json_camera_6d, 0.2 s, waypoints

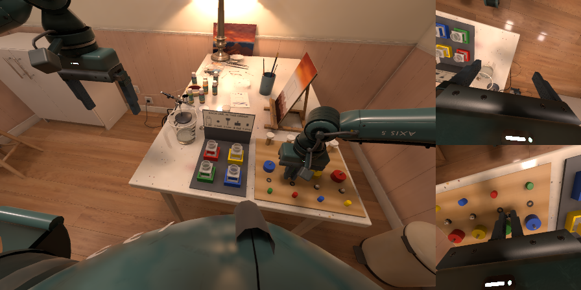R 225 95 502, 1 67 74, -98 -13 12, 11. L -252 -93 384, 0 67 74, -99 -12 11, 110. Base. Camera 493, 0 -67 -74
{"right": {"position": [0.225, 0.095, 0.502], "rotation": [-0.178, 0.733, -0.657, -0.984, -0.129, 0.124], "gripper": 0.011}, "left": {"position": [-0.252, -0.093, 0.384], "rotation": [-0.159, 0.731, -0.664, -0.987, -0.117, 0.107], "gripper": 0.110}, "base": [0.000, 0.000, 0.000]}

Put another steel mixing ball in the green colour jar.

{"right": {"position": [0.179, 0.076, 0.491], "rotation": [-0.178, 0.732, -0.657, -0.984, -0.128, 0.123], "gripper": 0.008}, "left": {"position": [-0.253, -0.093, 0.385], "rotation": [-0.159, 0.731, -0.664, -0.987, -0.117, 0.107], "gripper": 0.110}, "base": [0.000, 0.000, 0.000]}
